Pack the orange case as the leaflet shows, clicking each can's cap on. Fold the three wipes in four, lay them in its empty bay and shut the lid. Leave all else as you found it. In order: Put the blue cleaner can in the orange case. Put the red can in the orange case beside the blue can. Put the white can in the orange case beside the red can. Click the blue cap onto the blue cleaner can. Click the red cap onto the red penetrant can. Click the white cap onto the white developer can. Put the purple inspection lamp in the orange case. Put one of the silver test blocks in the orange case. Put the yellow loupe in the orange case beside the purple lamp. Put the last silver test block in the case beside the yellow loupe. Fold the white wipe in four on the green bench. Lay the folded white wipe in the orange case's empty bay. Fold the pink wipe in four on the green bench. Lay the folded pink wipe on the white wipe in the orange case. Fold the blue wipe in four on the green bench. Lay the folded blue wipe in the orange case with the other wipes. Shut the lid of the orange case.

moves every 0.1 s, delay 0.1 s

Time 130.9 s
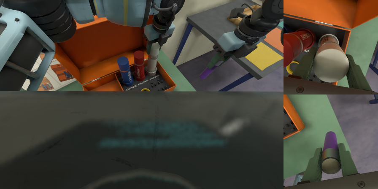C566 R576579314500600500597500525028e635539269 L516589347492598516589500545051e449528309 E500566

L500509500
L500508500
L500505500
L500504500
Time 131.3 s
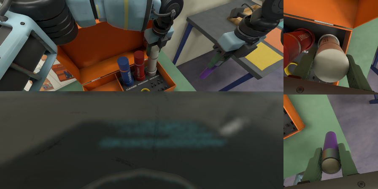C566 R576579314500600500597500525028e635539269 L516591347492598516589500545051e449529309 E500566

hold
hold
L500504500500500500492
hold
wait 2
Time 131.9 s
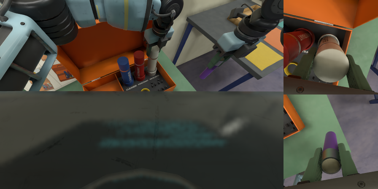C566 R576579314500600500597500525028e635539269 L516591347492598516589500545051e449529309 E500566

hold
L500505500
L500507500
L500508500
L500509501
L500510501
L500511501
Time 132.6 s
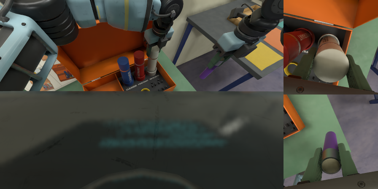C566 R576579315500600500597500525028e635539270 L516591347492598516589500545051e449529309 E500566

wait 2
L500508501500500500507
L500505501
L500502501500500500507
L500498500
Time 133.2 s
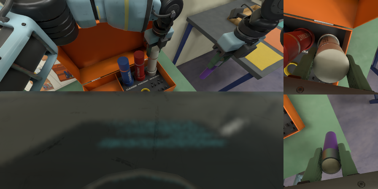C566 R576579314500600500597500525028e635539269 L516591347492598516589500545051e449529309 E500566

L500495500
L500492500
hold
hold
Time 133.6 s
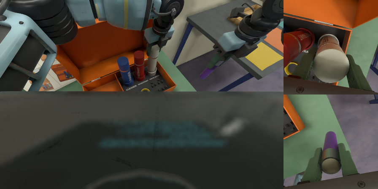C566 R576579314500600500597500525028e635539269 L516589347492598516589500545051e449528309 E500566

hold
L500501500
L500503500
L500504500
L500504500
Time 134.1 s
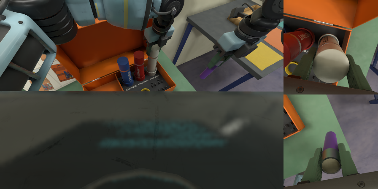C566 R576579314500600500597500525028e635539269 L516590347492598516589500545051e449528309 E500566

L500503500
hold
hold
hold
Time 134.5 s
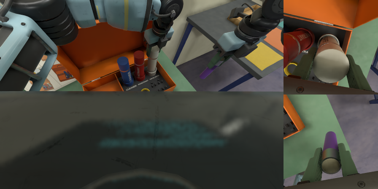C566 R576579314500600500597500525028e635539269 L516591347492598516589500545051e449529309 E500566

L500500500500500500515
hold
hold
hold
hold
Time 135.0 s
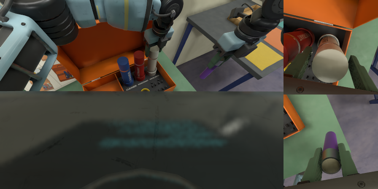C566 R576579314500600500597500525028e635539269 L516591347492598516589500545066e449529309 E500566

hold
L500494499
L501486498
L501478496
L499474493499500500503
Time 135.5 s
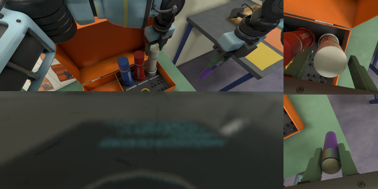C566 R576579314500600500597500525028e635539269 L516586346492598516589500545066e449526308 E500566

L491476489
L483481484
L474486477e467483498
L467490473e461485497
